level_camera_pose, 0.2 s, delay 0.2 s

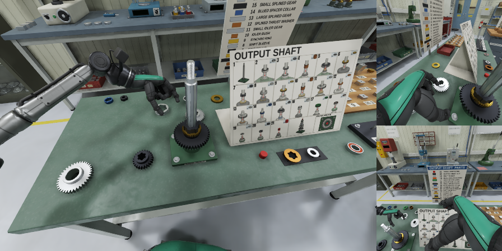R 300 -30 279, -61 79 7, 11 0 99, 96, tips 15 -12 123, 21 106 124, 4 106 125, -13 107 122, -28 104 102. L -74 318 377, 49 79 -38, -61 0 -79, 44, tips 15 -6 124, 15 -87 125, 6 -43 74, -10 -40 65, -22 -40 57. Base. Camera 432, -2 75 66, 100 3 0
R575493320439579507511500599096t500500500i500500500m500500500r500500500l500500500 L482580344549579462439500421044t500500500i500500500m500500500r500500500l500500500 B500500500

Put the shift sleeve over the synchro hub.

L468586361558579480467500406046t500502500i500498500l500500502
